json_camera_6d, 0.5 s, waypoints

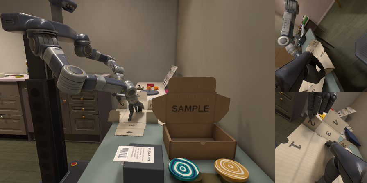R -25 161 968, 2 97 22, 28 -22 93, 96, tips 15 -37 106, 21 129 107, 4 131 108, -13 131 104, -30 124 85. L -125 67 1088, 23 96 18, 11 -21 97, 0, tips 16 -39 123, 18 -52 124, 6 -44 63, -10 -41 57, -22 -41 52. Base. Camera 357, -1 -98 -21
{"right": {"position": [-0.025, 0.161, 0.968], "rotation": [-0.960, -0.042, 0.277, 0.279, -0.220, 0.935], "gripper": 0.096, "thumb": [0.015, -0.037, 0.106], "index": [0.021, 0.129, 0.107], "middle": [0.004, 0.131, 0.108], "ring": [-0.013, 0.131, 0.104], "little": [-0.030, 0.124, 0.085]}, "left": {"position": [-0.125, 0.067, 1.088], "rotation": [-0.967, 0.207, 0.151, 0.107, -0.211, 0.972], "gripper": 0.000, "thumb": [0.016, -0.039, 0.123], "index": [0.018, -0.052, 0.124], "middle": [0.006, -0.044, 0.063], "ring": [-0.010, -0.041, 0.057], "little": [-0.022, -0.041, 0.052]}, "base": [0.000, 0.000, 0.000]}

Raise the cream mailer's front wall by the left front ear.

{"right": {"position": [-0.026, 0.171, 0.968], "rotation": [-0.961, -0.049, 0.271, 0.275, -0.195, 0.941], "gripper": 0.096, "thumb": [0.015, -0.034, 0.108], "index": [0.020, 0.130, 0.108], "middle": [0.003, 0.126, 0.112], "ring": [-0.013, 0.131, 0.104], "little": [-0.031, 0.125, 0.084]}, "left": {"position": [-0.079, 0.054, 1.079], "rotation": [-0.989, 0.079, 0.128, 0.109, -0.209, 0.972], "gripper": 0.000, "thumb": [0.016, -0.050, 0.119], "index": [0.019, -0.042, 0.120], "middle": [0.006, -0.045, 0.063], "ring": [-0.010, -0.042, 0.057], "little": [-0.022, -0.042, 0.051]}, "base": [0.000, 0.000, 0.000]}
